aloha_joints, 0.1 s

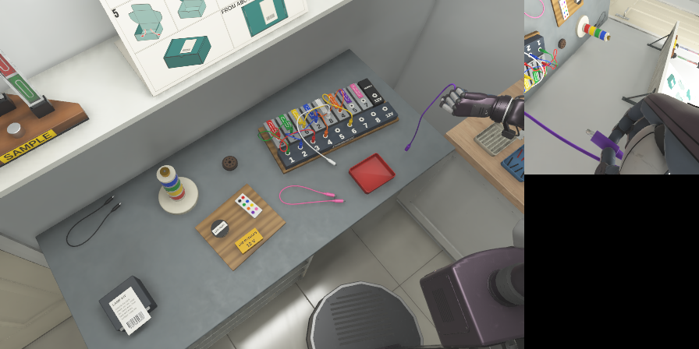R joints 135 60 -126 122 71 -14 -36, 527 -117 451, 92 10 -38, -11 99 0, 0, tips 15 30 90, 15 47 91, 6 38 53, -9 36 47, -19 35 42. Torso joints 845. Base. Camera 25 449 1261, 42 -6 -91, -19 -98 -2
[2.350, 1.053, -2.203, 2.136, 1.243, -0.236, -0.632, 0.00, 0.015, 0.030, 0.090, 0.015, 0.047, 0.091, 0.006, 0.038, 0.053, -0.009, 0.036, 0.047, -0.019, 0.035, 0.042, 0.845, 0.000, 0.000, 0.000]

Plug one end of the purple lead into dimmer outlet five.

[2.347, 1.051, -2.198, 2.135, 1.236, -0.240, -0.625, 0.00, 0.018, 0.052, 0.077, 0.021, 0.024, 0.070, 0.006, 0.038, 0.053, -0.009, 0.036, 0.047, -0.018, 0.034, 0.043, 0.845, -0.001, -0.021, -0.056]
